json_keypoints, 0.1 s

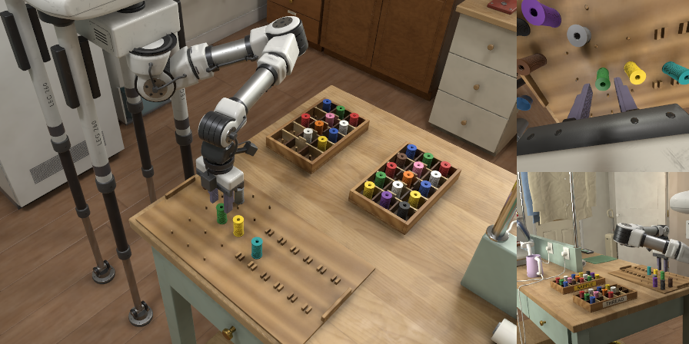R 592 -104 974, -1 -1 -100, 100 1 -1, 38. Base. Camera 1236 -663 1874, -50 53 -69, 73 69 1
{"arm": {"points": [592.3, -103.2, 1094.1, 562.7, -104.1, 974.2, 620.6, -103.6, 973.9]}, "base": [0.0, 0.0, 0.000]}

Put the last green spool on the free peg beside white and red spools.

{"arm": {"points": [592.4, -101.8, 1077.1, 562.8, -102.7, 957.2, 620.7, -102.1, 956.9]}}
